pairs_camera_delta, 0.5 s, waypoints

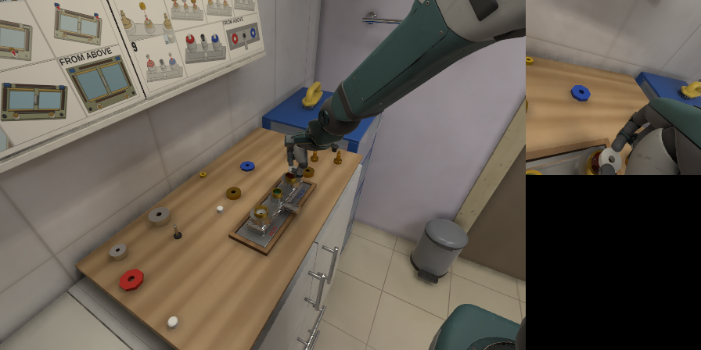R 77 -11 703, -14 81 57, -18 -59 79, 10, tips 18 29 107, 18 63 108, 7 44 63. Base. Camera 553, -2 -80 -61

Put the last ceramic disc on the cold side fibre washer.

position x=-3 y=+14 z=+14 rotation rx=+0.3 ry=+0.0 rz=+1.1 grip=-10 thumb thumb_x=+0 thumb_y=+8 thumb_z=-4 index index_x=+2 index_y=-10 index_z=-5 middle middle_x=+0 middle_y=+0 middle_z=+0 | base forward=+0 left=+0 turn_left=+0.0
